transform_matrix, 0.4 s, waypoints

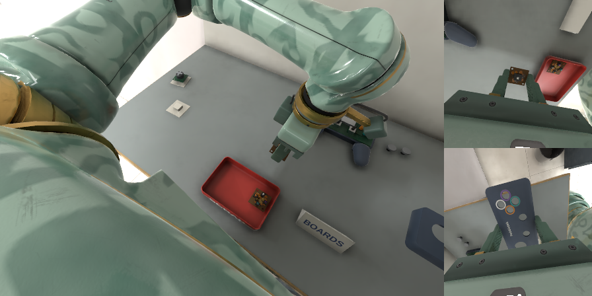R 385 -205 106, -1 1 -100, -100 -8 1, 65. L 385 91 68, 0 12 -99, -99 -12 -1, 36. Base. Head 42 58. Camera 151 46 397, 39 35 -85, 67 -74 0
right matrix: 0.083 -0.996 -0.008 0.385 -0.997 -0.083 0.007 -0.205 -0.007 0.007 -1.000 0.106; gripper: 0.065
left matrix: 0.123 -0.992 0.000 0.385 -0.986 -0.122 0.116 0.091 -0.115 -0.015 -0.993 0.068; gripper: 0.036
base: 0.000 0.000 0.000
head: 0.740 1.017

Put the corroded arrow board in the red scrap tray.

right matrix: 0.072 -0.997 -0.006 0.385 -0.997 -0.072 -0.002 -0.205 0.002 0.006 -1.000 0.107; gripper: 0.055
left matrix: 0.122 -0.992 -0.019 0.293 -0.977 -0.124 0.176 0.102 -0.177 -0.003 -0.984 0.063; gripper: 0.033
base: 0.000 -0.001 0.000
head: 0.723 1.015
